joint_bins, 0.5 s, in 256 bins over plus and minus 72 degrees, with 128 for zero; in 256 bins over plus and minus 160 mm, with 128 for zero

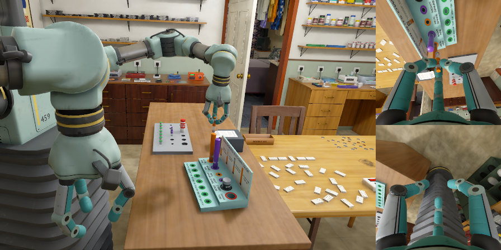R joints 134 62 -123 121 -102 104 1, 391 -322 302, 1 0 -100, -95 -32 -1, 43, tips 0 -29 147, 26 15 147, -25 15 146. L joints 109 40 -110 85 -116 113 -139, 542 302 249, -7 16 -98, -81 -58 -4, 7, tips 0 11 146, 10 -6 146, -10 -5 146. Torso joints 477. Base. Camera 579 -617 592, -14 92 -37, 98 17 4

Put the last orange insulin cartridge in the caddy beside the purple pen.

128 128 128 128 128 128 128 77 128 128 128 128 128 128 128 128 128 114 119 129 120 126 113 121 0 128 128 128 128 128 128 128 128 128 128 128 128 128
